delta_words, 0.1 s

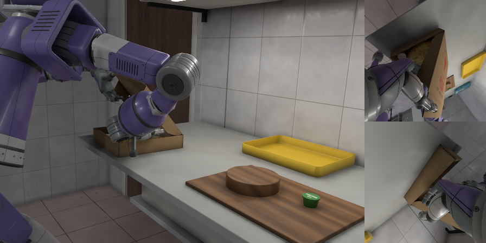R -77 289 1170, 82 1 57, -54 36 76, 22, tips 15 29 124, 20 66 125, 4 65 125, -13 66 121. L -256 150 1388, 69 -8 -72, -6 -100 5, 86, tips 16 4 124, 21 -97 125, 4 -95 125, -12 -92 122. Base. Camera 381, 1 21 98, 100 -3 0

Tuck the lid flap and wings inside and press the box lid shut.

R right 0 tipaway 0t500500500i500500500m500500500r500500500 L right 0 tipaway 0 close 1t498499500i501501500m500500500r500500500 B500500500
